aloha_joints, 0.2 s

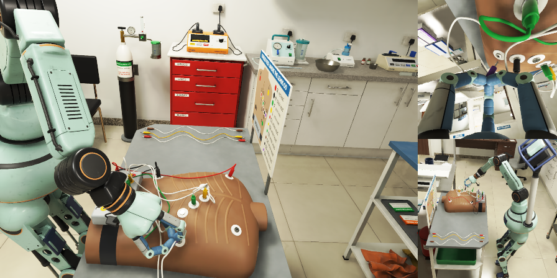R joints 50 42 93 73 38 -152, 505 -414 128, 66 4 -75, 53 68 51, 0, tips 0 -9 133, 7 2 130, -5 6 134. Torso joints 303. Base. Camera 538 -828 631, 5 86 -50, 100 -2 6
[0.880, 0.727, 1.616, 1.280, 0.670, -2.660, 0.00, 0.000, -0.009, 0.133, 0.007, 0.002, 0.130, -0.005, 0.006, 0.134, 0.303, 0.000, 0.000, 0.000]

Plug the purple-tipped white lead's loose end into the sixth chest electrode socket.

[0.889, 0.737, 1.633, 1.354, 0.679, -2.721, 0.00, 0.000, -0.003, 0.128, 0.002, 0.001, 0.127, 0.004, -0.003, 0.126, 0.303, 0.000, 0.000, 0.000]
